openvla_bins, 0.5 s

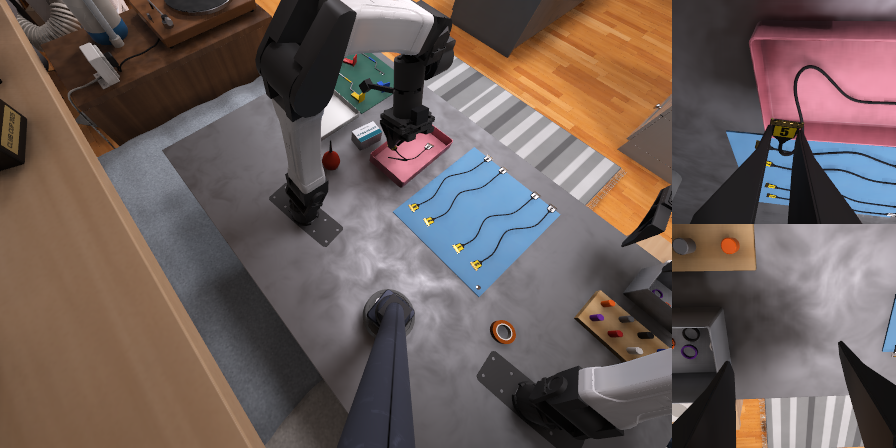R 593 59 528, -5 39 92, -77 -60 21, 75. L 139 -197 672, 13 68 72, 88 -41 23, 18. Camera 1462, 0 -41 -91

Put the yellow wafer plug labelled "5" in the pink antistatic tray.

128 128 128 128 128 128 255 131 143 175 120 115 140 57
